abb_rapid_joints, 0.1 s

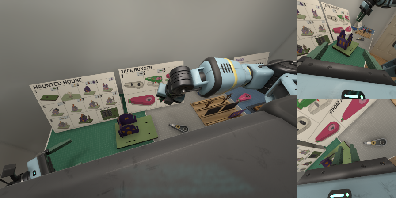R joints 90 52 -90 130 -119 83 -70, 405 -196 204, 37 2 -93, -46 -86 -20, 22. L joints -22 27 18 123 110 -63 101, 286 238 160, 45 -88 -14, -89 -46 -1, 109. Torso joints 511. Base. Camera 96 -21 624, 62 -18 -76, -28 -96 0
T_ROB_R: MoveAbsJ [90.5,51.9,-89.7,130.1,-119.4,83.1,-69.9], vmax, fine, tool0;
T_ROB_R: g_MoveTo 22.0;
T_ROB_L: MoveAbsJ [-21.9,26.8,18.2,123.5,109.9,-63.3,100.8], vmax, fine, tool0;
T_ROB_L: g_MoveTo 109.4;
Set_torso [510.8];
Set_base [0.0,0.0,0.0];

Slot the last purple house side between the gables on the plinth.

T_ROB_R: MoveAbsJ [89.4,60.6,-88.8,131.8,-119.4,82.0,-69.5], vmax, fine, tool0;
T_ROB_R: g_MoveTo 26.0;
